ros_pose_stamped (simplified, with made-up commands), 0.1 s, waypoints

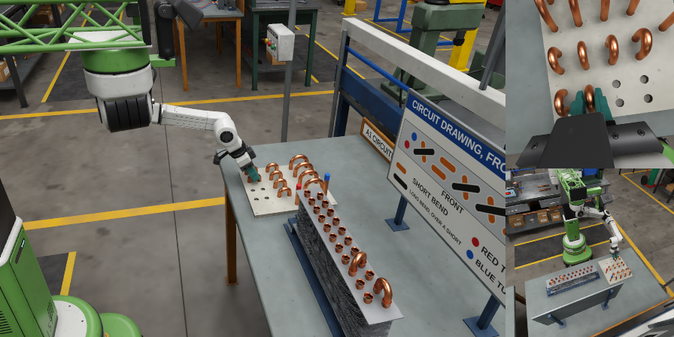R 719 294 28, 48 0 -88, 1 -100 0, 21. Base. Camera 426 -890 856, 20 81 -55, 97 -22 2
pose: {position: {x: 0.7193, y: 0.2943, z: 0.0276}, orientation: {x: -0.969, y: -0.003, z: -0.248, w: 0.001}}
gripper: {position: 0.0211}
base: {forward: 0.0000, left: 0.0000, turn_left: 0.000}

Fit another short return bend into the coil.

pose: {position: {x: 0.7194, y: 0.2943, z: 0.0277}, orientation: {x: -0.967, y: -0.003, z: -0.253, w: 0.002}}
gripper: {position: 0.0000}
base: {forward: 0.0007, left: 0.0003, turn_left: 0.001}
